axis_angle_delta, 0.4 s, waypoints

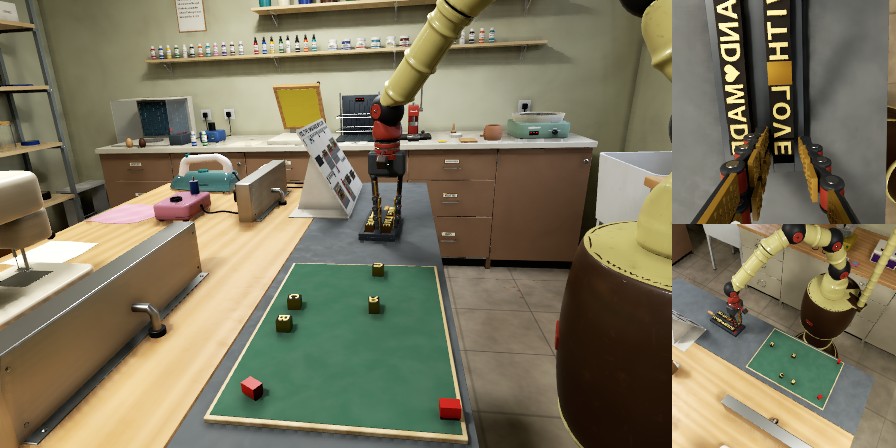R 615 -242 49, 0 1 -100, -97 -24 0, 32. Base. Camera 246 771 400, 43 -84 -32, -89 -45 -4

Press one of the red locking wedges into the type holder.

position: -0.3 0.7 3.1; rotation: -0.63 -0.77 0.01 0.5; gripper: 3.6
base: 0.0 0.0 0.0
